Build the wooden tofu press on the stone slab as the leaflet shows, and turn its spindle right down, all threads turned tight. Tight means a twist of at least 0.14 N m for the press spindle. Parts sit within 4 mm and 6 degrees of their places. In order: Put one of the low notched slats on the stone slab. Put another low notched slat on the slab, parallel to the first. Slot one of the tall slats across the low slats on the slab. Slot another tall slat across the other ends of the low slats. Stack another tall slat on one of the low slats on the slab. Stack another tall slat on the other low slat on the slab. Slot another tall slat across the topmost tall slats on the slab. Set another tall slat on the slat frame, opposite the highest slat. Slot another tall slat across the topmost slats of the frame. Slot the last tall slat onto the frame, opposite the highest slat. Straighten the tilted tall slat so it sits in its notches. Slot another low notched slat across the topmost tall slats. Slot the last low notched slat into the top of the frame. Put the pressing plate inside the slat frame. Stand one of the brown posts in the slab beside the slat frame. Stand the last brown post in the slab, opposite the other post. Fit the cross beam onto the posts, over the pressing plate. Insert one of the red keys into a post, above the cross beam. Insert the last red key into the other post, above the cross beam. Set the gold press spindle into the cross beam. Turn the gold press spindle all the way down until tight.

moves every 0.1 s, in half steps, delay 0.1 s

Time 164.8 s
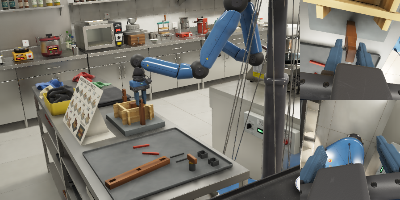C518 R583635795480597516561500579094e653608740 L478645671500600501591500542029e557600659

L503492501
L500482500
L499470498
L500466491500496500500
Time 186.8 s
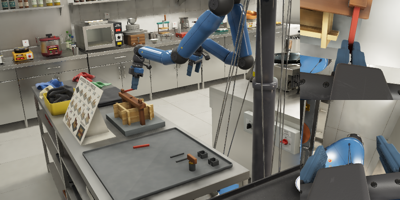C518 R562634777480597516561500579094e632608722 L467641734477597489458500591009e534584682

L468504484
L460504481
L461506483
L472504487
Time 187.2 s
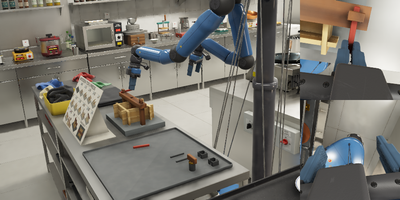C518 R563634777480597516561500579094e632608722 L461641731477597489458500591009e530581682

L485502492
L496500495
L503500501499500503500
L504502503498500505500
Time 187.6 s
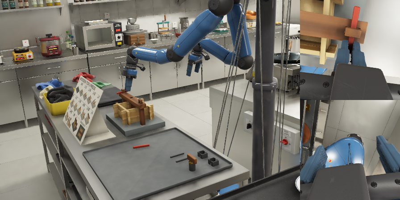C518 R562634777480597516561500579094e632608722 L457641730477597489458500591009e529581681

L504502503497500508500
L505502502496500506516
hold
hold
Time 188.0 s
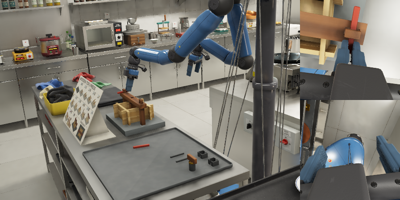C518 R562634777480597516561500579094e632608722 L458642730472595487458500591009e531582682

hold
hold
hold
hold
L500498500
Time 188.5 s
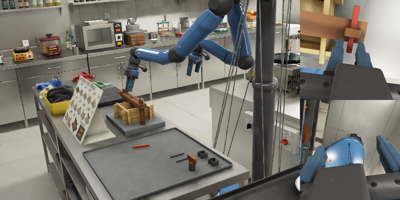C518 R562634777480597516561500579094e632608722 L458642730472595487458500591025e531582682

L502494499
L504484500
L507476497
L508474479501500502500
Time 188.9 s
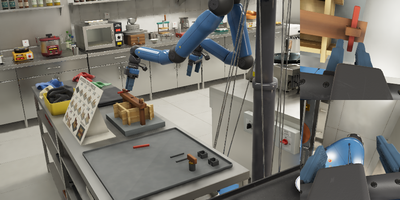C518 R562634777480597516561500579094e632608722 L459639730472595487458500591025e532583681

L505476458
L503486430503498501500
L500494407
L503502388503500501500
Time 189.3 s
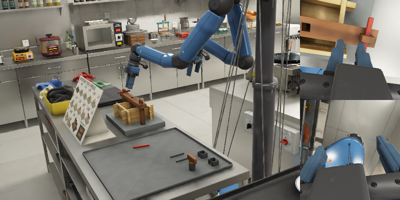C518 R562635777480597516561500579094e632608722 L460635716471595489458498591025e537592671

L503506379501502502500
L508510377501502502500
L513512377500502500500
L518518379500504500500
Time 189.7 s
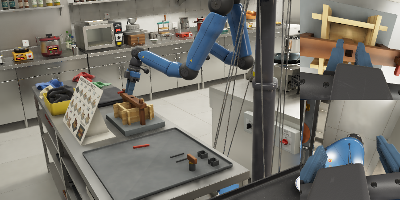C518 R562634777480597516561500579094e632608722 L462637689470595491459496591025e545602655

L522524382500506500500
L524528382500506500500
L528532385498506501500
L533540387498508501500
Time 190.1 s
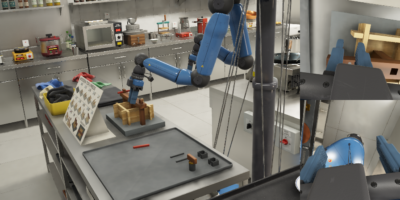C518 R562634777480597516561500579094e632608722 L467643663469595493464495593025e558608642

L537546390497508499500
L537550394497508499500
L538554398497510499500
L540560402497510499500
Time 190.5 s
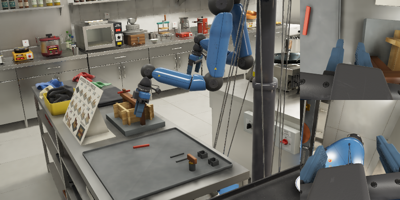C518 R562634777480597516561500579094e632608722 L476654639469595494471497596025e572611635

L539562409496510500500
L535558419495508498500
L530552433496508497500
L522542448497506499500
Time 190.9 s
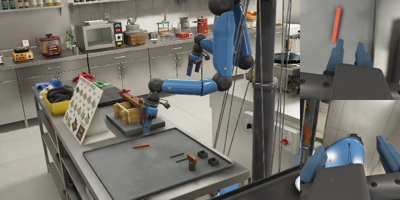C518 R562634777480597516561500579094e632608722 L483667621470595494478499598025e580611635

L516530464498504501500
L509514482
hold
hold
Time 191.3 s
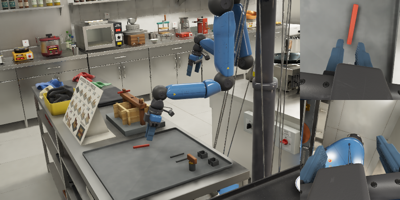C518 R562634777480597516561500579094e632608722 L486671617470595494480499598025e582611635

hold
hold
L496510500
L493520499497500499500
L492526497
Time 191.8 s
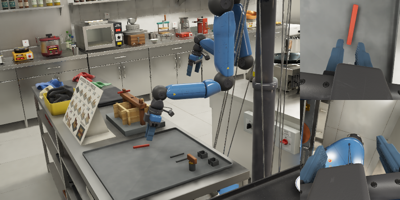C518 R562634777480597516561500579094e632608722 L485673617470595494480500598025e581611635

L492528497
L495526498
L496520500500500500475
L497510499
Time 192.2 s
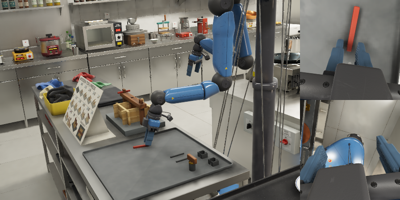C518 R562634777480597516561500579094e632608722 L484679616470595493480501598025e579611635

hold
hold
hold
hold
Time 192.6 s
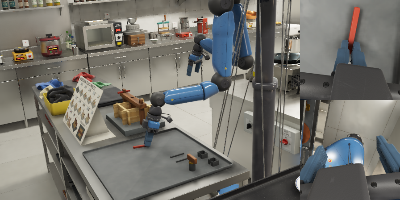C518 R562634777480597516561500579094e632608722 L483679616470595493480501598009e578611635

L500498500
L501486502
L503472507
L507460519500498500500
L512452534500496500500
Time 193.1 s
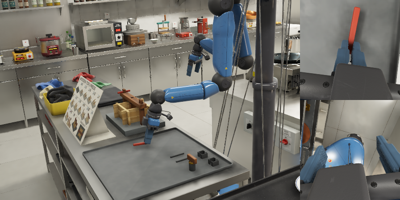C518 R562634777480597516561500579094e632608722 L484674618470595493479501598009e580611635

L520446552502492499500
L527442567502490499500
L533438580502490499500
L536434587502490499500
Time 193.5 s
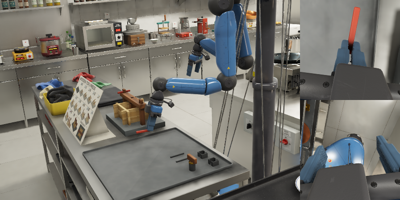C518 R562634777480597516561500579094e632608722 L490661632471595491472500596009e586611634

L537434589502490499500
L535436589502490499500
L533442593503488496500
L526446594503490496500
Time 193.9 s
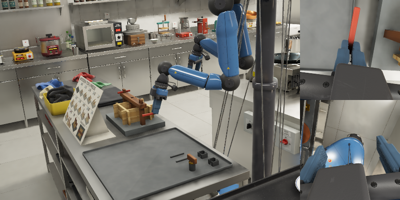C518 R562634777480597516561500579094e632608722 L498647652472595489464500593009e587610632

L517456592503492496500
L509468589503492496500
L498480580500494496500
L490492569500496496500
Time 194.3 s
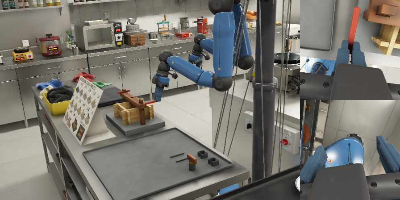C518 R562634777480597516561500579094e632608722 L500639671475596488459500591009e577611636

L485500553503498496500
L484502536
L491502519502500499500
hold
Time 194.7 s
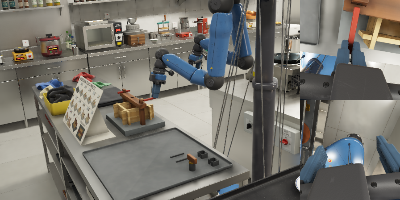C518 R562635777480597516561500579094e632608722 L497639680476597489458500591009e570610641

hold
hold
hold
L497504499
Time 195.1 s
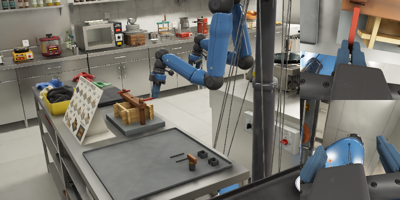C518 R562634777480597516561500579094e632608722 L497639680476597489458500591009e571610641

L497508499
L496506497
L494504496
L489502496
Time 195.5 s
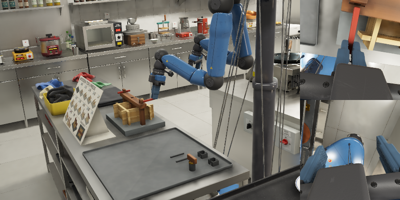C518 R562634777480597516561500579094e632608722 L496641679477597489458500591009e570610640

L486500493
L483500492
L484500494
L491500495
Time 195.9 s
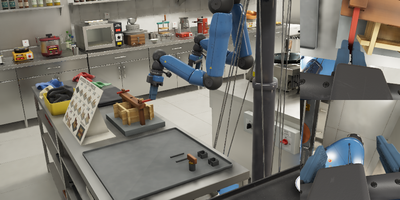C518 R562634777480597516561500579094e632608722 L493641678477597489458500591009e569610641

hold
hold
hold
L486502493
L474504488
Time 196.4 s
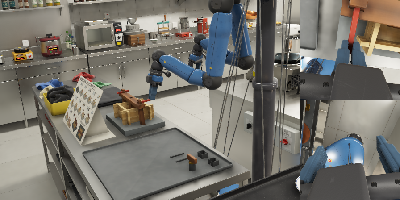C518 R562634777480597516561500579094e632608722 L493641677477597489458500591009e568610641

L466506485
L469504486
L474504486
L477504489
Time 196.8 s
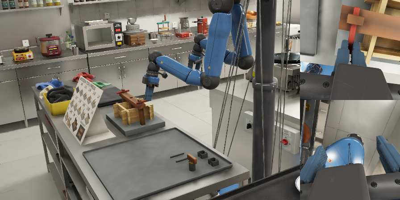C518 R562634777480597516561500579094e632608722 L486641674476597489458500591009e565610642

L485504492499500498500
L491502495
L497504499499500503500
L503504501498500505500
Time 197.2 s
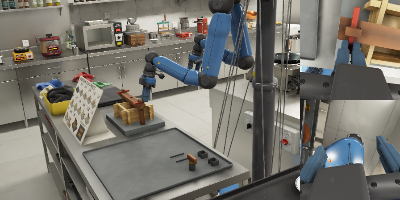C518 R562634777480597516561500579094e632608722 L483642673476597489458500591009e564609643

L506504504498500505500
L506504504498500505516
hold
hold
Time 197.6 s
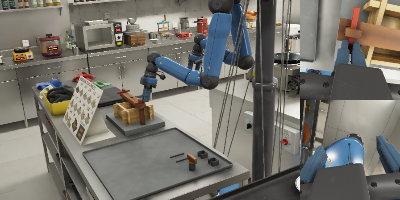C518 R562634777480597516561500579094e632608722 L484642673472595487458500591009e566610642

hold
hold
L503498501
L503494501
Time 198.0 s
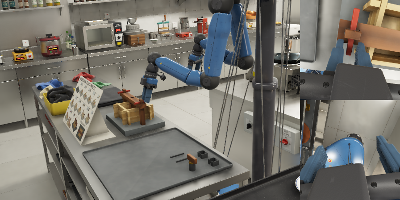C518 R562634777480597516561500579094e632608722 L484642674472595487458500591025e566610642

L506484499
L509476496499502498500
L515476480498508496500
L516482459497516493500
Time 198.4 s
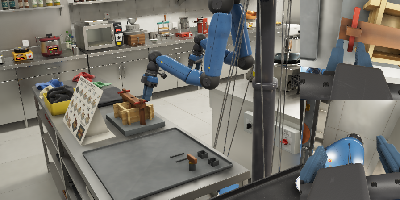C518 R562634777480597516561500579094e632608722 L486639673473595487459501591025e567610641

L520494431497524488500
L526506408496530486500
L529512392496536486500
L531516382495542485503
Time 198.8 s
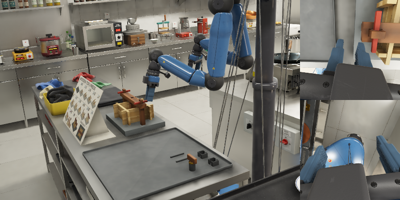C518 R562635777480597516561500579094e632608722 L491638656479597490479506598025e574611636

L532518379495544485500
L532520381496542486500
L534520380498542486500
L536520379498544486500
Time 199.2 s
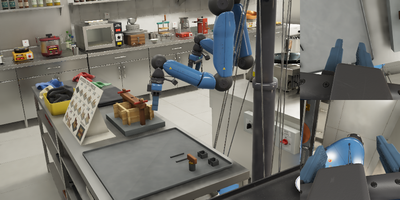C518 R562634777480597516561500579094e632608722 L498642630487599494512508599028e581611635

L539522380497544488500
L541524381498544490500
L542522383498544490500
L544522382498542492500
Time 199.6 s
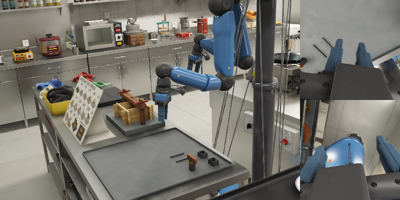C518 R562634777480597516561500579094e632608722 L507647604493600497545505589028e580611636

L547524383498542492500
L549526384498544492500
L550526386499544494500
L549524388500542496500
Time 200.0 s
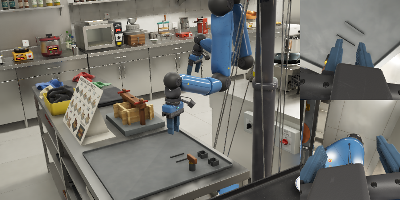C518 R562634777480597516561500579094e632608722 L518652578498600500572502569028e575611631

L547522398498538496500
L543520413498532496500
L535516433498526496500
L524510453499518498500
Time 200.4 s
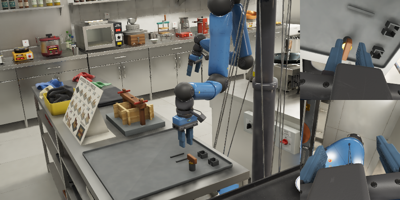C518 R562634777480597516561500579094e632608722 L528657558500600501588500548028e571610623

L511506477497510499500
L503502492
hold
hold
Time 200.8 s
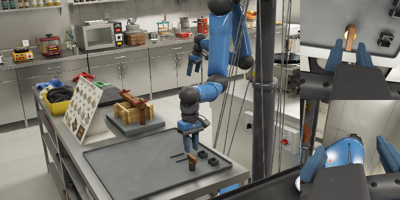C518 R562634777480597516561500579094e632608722 L530659553500600500591500541028e571610621

L500508500500498500500
L500520500500496500500
L500526500500496500500
L502530499
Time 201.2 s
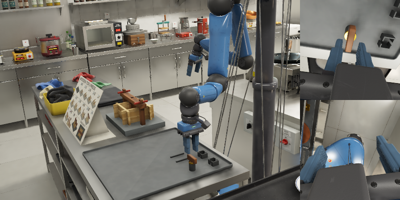C518 R562634777480597516561500579094e632608722 L530661553500600500590500543028e571610622

L503530501500498500500
L501528502
L500522500
L500518500500500500472
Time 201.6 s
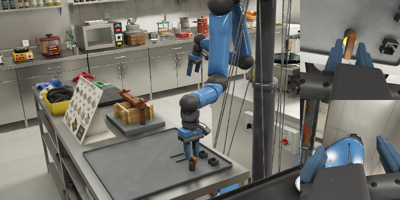C518 R562634777480597516561500579094e632608722 L530668553501600500590499544028e571610622

hold
hold
hold
L500500500
